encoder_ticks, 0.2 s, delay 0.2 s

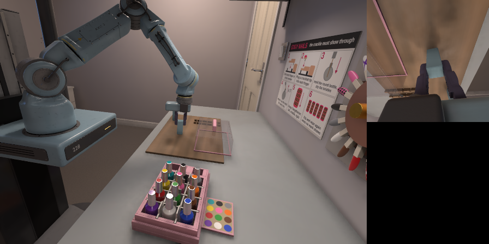R joints -57 51 -43 110 39 48 53, 491 222 62, 0 -1 -100, -99 -13 0, 25. Torso joints 495. Base. Camera 604 -494 342, -14 92 -36, 98 18 6
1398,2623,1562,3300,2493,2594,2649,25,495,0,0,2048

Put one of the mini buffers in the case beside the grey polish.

1395,2599,1544,3300,2458,2617,2654,22,495,0,0,2048
